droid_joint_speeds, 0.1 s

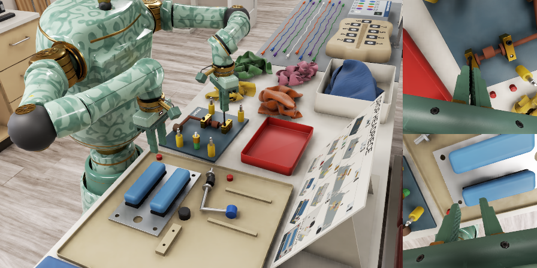R joints 107 58 -91 135 -121 109 45, 382 -215 131, 1 1 -100, -6 -100 -1, 30. L joints 98 23 -85 106 -132 117 93, 460 60 113, 0 1 -100, -76 65 1, 4. Torso joints 242. Base. Camera 881 -894 737, -39 72 -57, 90 44 -6

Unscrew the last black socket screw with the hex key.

[0.00, -0.01, 0.00, 0.00, 0.00, 0.00, 0.00, 0.72, -0.31, -0.02, 0.32, 0.01, -0.45, 0.40, 1.94, 1.00, 0.001, 0.000, 0.000, 0.00]
